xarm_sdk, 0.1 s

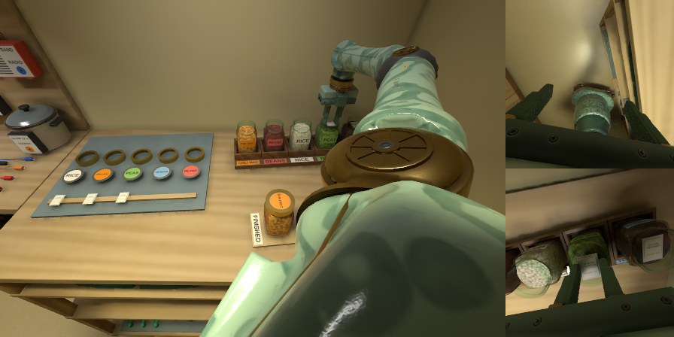R 197 -797 147, -1 1 -100, -83 -56 0, 29. L 570 149 186, -3 0 -100, 0 -100 0, 110. Base. Head -59 45. Camera 87 -71 580, 36 -61 -70, -86 -51 0
right.set_servo_cartesian([197.4, -796.7, 146.8, 179.8, 0.9, -56.0])
right.set_gripper_position(228)
left.set_servo_cartesian([569.8, 149.0, 186.0, -179.8, 1.9, 0.0])
left.set_gripper_position(850)
base.move(0.0, 0.0, 0.0)
head.move(-59.3, 44.7)

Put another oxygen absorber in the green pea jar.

right.set_servo_cartesian([197.9, -796.6, 135.3, 179.9, 0.9, -56.0])
right.set_gripper_position(212)
left.set_servo_cartesian([570.0, 149.2, 185.8, -179.8, 1.9, 0.0])
